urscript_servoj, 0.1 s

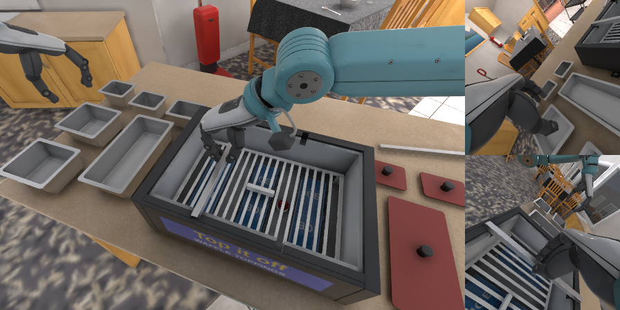R joints 111 28 -99 110 88 -47 16, 460 18 122, -2 1 -100, 35 94 0, 7, tips 15 35 125, 21 56 126, 5 57 125. L joints 70 44 -18 84 68 -96 -18, 596 350 184, 0 0 -100, -82 58 0, 57, tips 15 -11 124, 21 -83 126, 4 -83 126. Torso joints 220. Base. Head 0 50. Camera 182 0 456, 64 0 -77, 0 -100 0
servoj([1.9439, 0.4834, -1.7236, 1.9184, 1.5395, -0.8159, 0.2761]) # right
rq_move(237) # right
set_thumb([0.015, 0.035, 0.125]) # right
set_index([0.021, 0.056, 0.126]) # right
set_middle([0.005, 0.057, 0.125]) # right
servoj([1.2214, 0.7694, -0.3125, 1.4687, 1.1871, -1.6747, -0.3107]) # left
rq_move(103) # left
set_thumb([0.015, -0.011, 0.124]) # left
set_index([0.021, -0.083, 0.126]) # left
set_middle([0.004, -0.083, 0.126]) # left
set_torso([0.220])
set_base([0.000, 0.000, 0.0000])
set_head([0.0019, 0.8741])

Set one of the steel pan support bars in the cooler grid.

servoj([1.9403, 0.4870, -1.7265, 1.9285, 1.5278, -0.8102, 0.2852]) # right
rq_move(255) # right
set_thumb([0.017, 0.055, 0.118]) # right
set_index([0.020, 0.042, 0.120]) # right
set_middle([0.005, 0.052, 0.122]) # right
rq_move(102) # left
set_index([0.021, -0.082, 0.126]) # left
set_base([0.000, 0.000, 0.0002])
set_head([0.0043, 0.8733])
